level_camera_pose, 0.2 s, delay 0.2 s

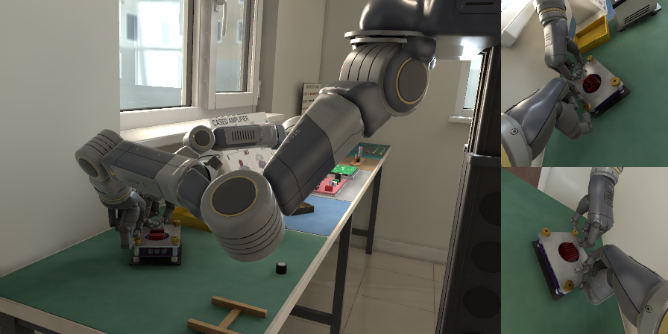R -200 350 908, -7 99 -9, -69 -11 -71, 0, tips 17 42 103, 21 50 105, 7 45 63, -10 43 56, -22 42 51. L -221 345 803, 0 100 0, -1 0 -100, 12, tips 17 -28 107, 17 -66 108, 6 -44 74, -10 -40 66, -21 -39 60. Base. Camera 386, 1 21 98, 100 -5 0
R450587477493599491431489429000t500500500i500500500m500500500r500500500l500500500 L445586451500600500499500400012t500500500i500500500m500500500r500500500l500500500 B500500500

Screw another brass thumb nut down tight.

R450591478494600493431491429000t502503501i500495499r500500501l501500501 L446587450501600500519500402012l501500499
